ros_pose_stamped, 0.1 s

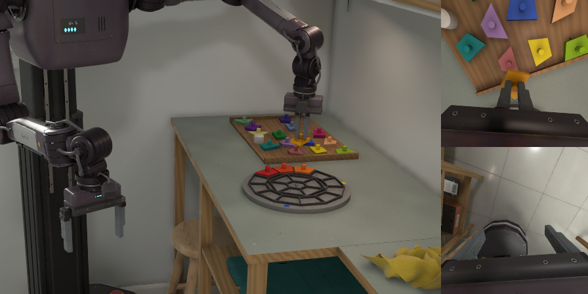R 480 -168 811, 0 0 -100, 0 -100 0, 110. L 319 604 862, 0 -1 -100, 78 63 -1, 11. Base. Camera 1632 -748 1465, -74 59 -33, 61 79 3
right_pose: {position: {x: 0.4805, y: -0.1675, z: 0.8106}, orientation: {x: 1.000, y: 0.000, z: -0.001, w: 0.001}}
right_gripper: {position: 0.1100}
left_pose: {position: {x: 0.3190, y: 0.6039, z: 0.8616}, orientation: {x: -0.431, y: -0.902, z: 0.003, w: 0.000}}
left_gripper: {position: 0.0114}
base: {forward: 0.0000, left: 0.0000, turn_left: 0.000}

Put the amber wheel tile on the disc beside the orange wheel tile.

right_pose: {position: {x: 0.4807, y: -0.1674, z: 0.8105}, orientation: {x: 1.000, y: 0.000, z: 0.000, w: 0.001}}
left_pose: {position: {x: 0.3587, y: 0.5848, z: 0.8613}, orientation: {x: -0.270, y: -0.963, z: 0.001, w: 0.001}}
left_gripper: {position: 0.0005}
